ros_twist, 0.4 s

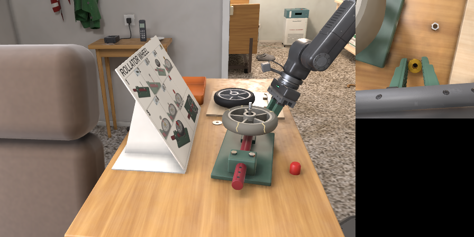R 555 -95 29, 43 -3 -90, -6 -100 0, 24. Camera 952 790 457, -12 -91 -41, -99 15 -4

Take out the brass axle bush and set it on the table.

twist: {linear: {x: -0.002, y: 0.001, z: -0.003}, angular: {x: 0.00, y: 0.00, z: 0.00}}
gripper: {position: 0.053}
